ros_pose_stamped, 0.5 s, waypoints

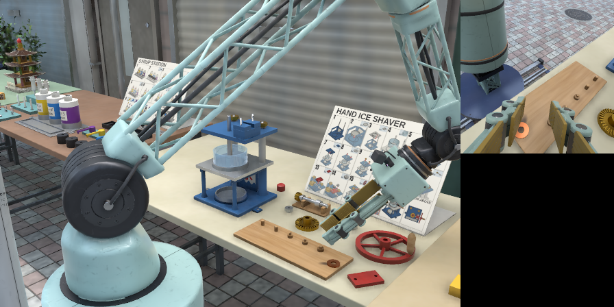R -128 -516 96, 56 44 -70, 63 -78 2, 44. Base. Camera -679 415 686, 65 -68 -35, -73 -68 -3
pose: {position: {x: -0.1275, y: -0.5159, z: 0.0960}, orientation: {x: -0.869, y: -0.310, z: -0.366, w: 0.121}}
gripper: {position: 0.0444}
base: {forward: 0.0000, left: 0.0000, turn_left: 0.000}

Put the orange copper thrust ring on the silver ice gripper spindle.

pose: {position: {x: -0.1519, y: -0.5045, z: 0.0760}, orientation: {x: -0.870, y: -0.314, z: -0.356, w: 0.131}}
base: {forward: -0.0005, left: -0.0001, turn_left: 0.000}
